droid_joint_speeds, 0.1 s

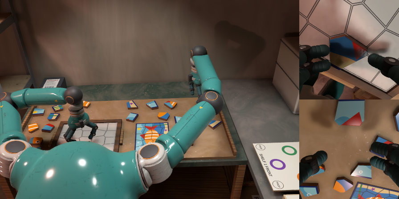R joints 124 71 -70 54 -87 103 -12, 651 -397 114, 2 0 -100, -91 -41 -2, 61, tips 0 -41 142, 12 38 140, -12 38 140. L joints 118 62 -60 131 -76 98 44, 375 100 57, -1 0 -100, 60 -80 0, 50, tips 0 34 134, 12 -33 133, -12 -33 132. Torso joints 266. Base. Camera -572 -308 900, 83 9 -55, 9 -100 -4

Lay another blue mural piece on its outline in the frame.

[-0.06, -0.03, -0.01, -0.15, -0.03, -0.07, -0.14, 0.51, 0.000, -0.045, -0.013, 0.000, 0.031, 0.000, 0.000, 0.031, 0.000, -0.03, 0.13, -0.09, -0.51, -0.13, 0.03, 0.53, 0.62, 0.000, 0.012, 0.014, 0.000, 0.008, -0.012, 0.000, 0.002, -0.013, 0.000, 0.000, 0.000, 0.00]
